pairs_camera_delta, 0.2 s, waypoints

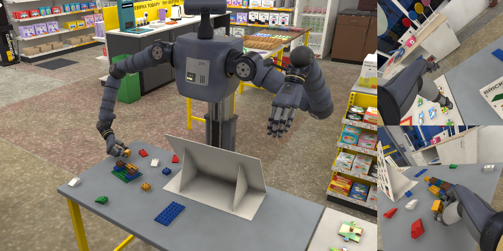R -320 144 1654, 82 56 6, -22 42 -88, 15, tips 15 26 124, 16 67 125, 7 45 63, -10 43 56, -22 42 51. L 285 -3 1016, 2 89 45, 56 -38 73, 96, tips 15 12 123, 21 -106 124, 4 -106 125, -13 -107 122, -28 -104 102. Base. Camera 907, -2 -89 -45

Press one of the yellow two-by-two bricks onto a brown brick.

R: position x=+1 y=+13 z=+7 rotation rx=+1.1 ry=+1.2 rz=-1.3 grip=-14 thumb thumb_x=+3 thumb_y=+19 thumb_z=-6 index index_x=+2 index_y=-19 index_z=-6 middle middle_x=+0 middle_y=+0 middle_z=+0 ring ring_x=+0 ring_y=+0 ring_z=+0 little little_x=+1 little_y=-1 little_z=+0 | L: position x=+0 y=+0 z=+0 | base forward=+0 left=+0 turn_left=+0.0
